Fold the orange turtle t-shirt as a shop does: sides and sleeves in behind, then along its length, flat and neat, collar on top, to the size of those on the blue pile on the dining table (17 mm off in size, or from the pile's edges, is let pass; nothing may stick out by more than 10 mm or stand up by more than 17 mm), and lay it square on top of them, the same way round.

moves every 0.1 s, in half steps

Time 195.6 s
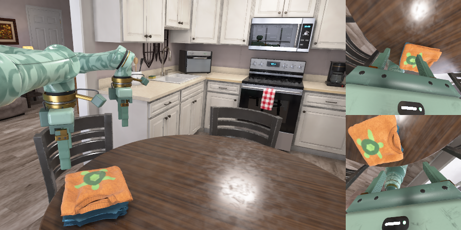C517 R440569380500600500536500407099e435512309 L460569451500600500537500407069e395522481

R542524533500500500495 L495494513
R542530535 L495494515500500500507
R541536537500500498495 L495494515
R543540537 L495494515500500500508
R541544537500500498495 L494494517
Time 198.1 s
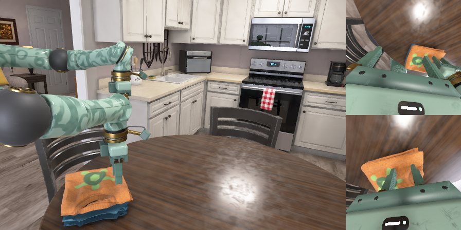C517 R464599407500600500537500407040e442528341 L457565461500600500536500407109e392521489

R489496555
R487508553
R488518549
R491526533
R494530517
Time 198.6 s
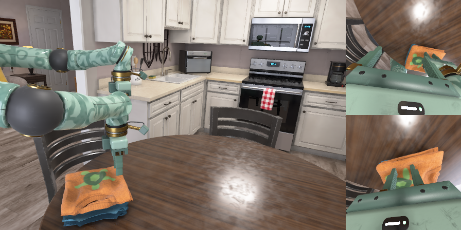C517 R461602420500600500536500407036e441530353 L457565461500600500536500407109e392521489

R497532505
R498534502
R500532500
R500526500
R500506500
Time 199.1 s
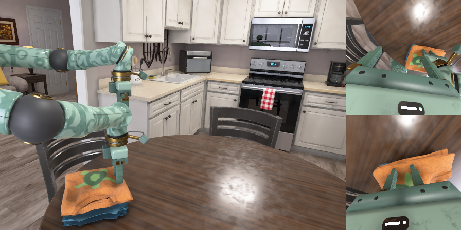C517 R461611421500600500536500407036e440535355 L457565461500600500536500407109e392521489

R498486500
R498472500
R498468500e504488493
R496466499e504488491
R491466496
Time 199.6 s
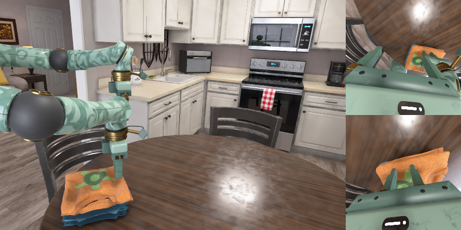C517 R461605421500600500537500407036e441532354 L457565461500600500537500407109e392521489

R479470492
R467478489
R460496488
R460514488
R471526492
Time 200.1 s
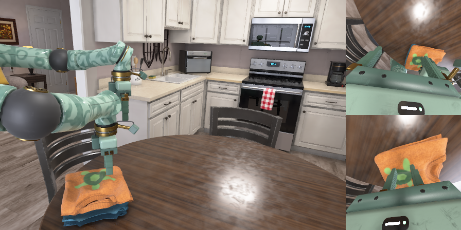C517 R453602418500600500537500407036e441531349 L457565461500600500537500407109e392521490

R485530495
R494530499
R498530500
R498530500
R498524500
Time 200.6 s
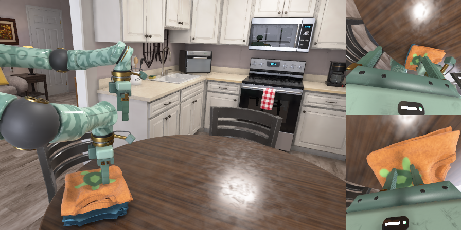C517 R451610418500600500536500407036e440535350 L457565461500600500537500407109e392521490

R498514500
hold
hold
hold
R500484500
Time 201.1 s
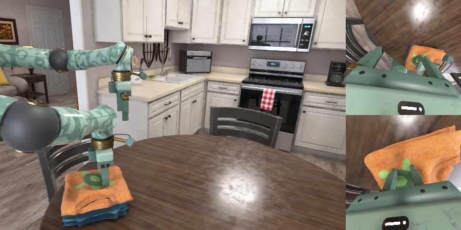C517 R451611418500600500536500407036e440536350 L457565461500600500537500407109e392521490

R500468500
R500456500
R500450500
R499446496e506476489
R498444491500500500510
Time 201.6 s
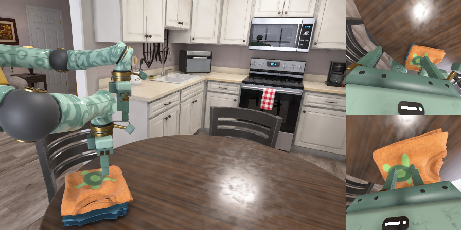C517 R451599417500600500536500407038e442530348 L457565461500600500537500407109e392521490

R494442478
R491438465500500500509
R487440454
R486444448500500502509
R484446446
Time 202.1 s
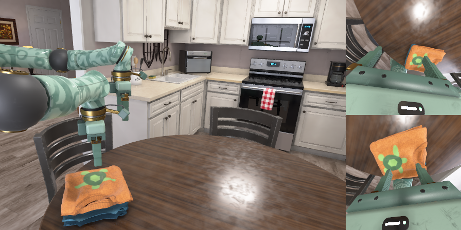C517 R448584407500600501536501407064e443521337 L457565461500600500537500407109e392521490

R482450445498500500509
R481454445498500500500
R481456443498500502509
R481458441500500502500
R481462441500500500510
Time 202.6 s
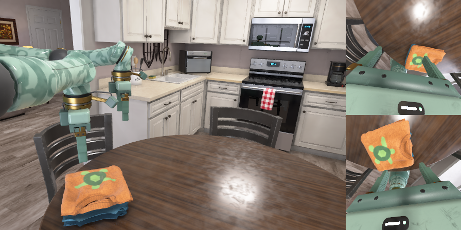C517 R444572392500600501536500407092e440514322 L457565461500600500537500407109e392521490

R479468443
R481470445498500502509
R480476447
R483480452500500500509
R484484456500500500500
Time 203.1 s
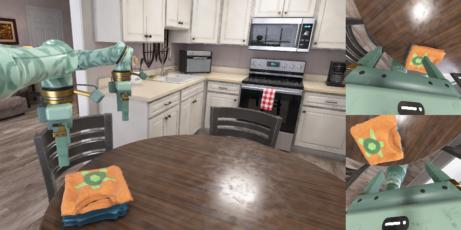C517 R439566379501600501536500407110e435510308 L457565461500600500537500407109e392521490

R487486463
R490492478
hold
hold
hold
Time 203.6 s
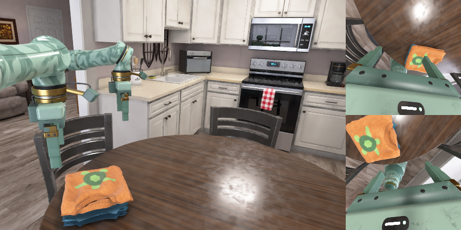C517 R437564375500600500536500407110e432509303 L457565461500600500537500407109e392521490

hold
hold
hold
hold
hold
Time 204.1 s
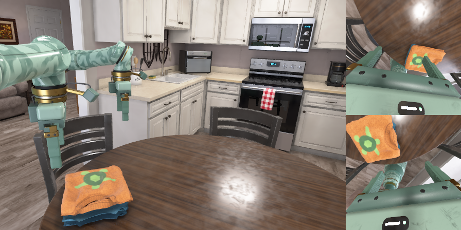C517 R437564375500600500536500407110e432509303 L457565461500600500537500407109e392521490

hold
hold
hold
hold
hold
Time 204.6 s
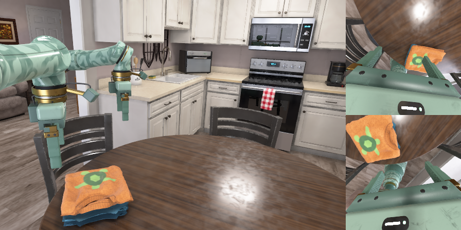C517 R437564375500600500536500407110e432509303 L457565461500600500537500407109e392521490

done
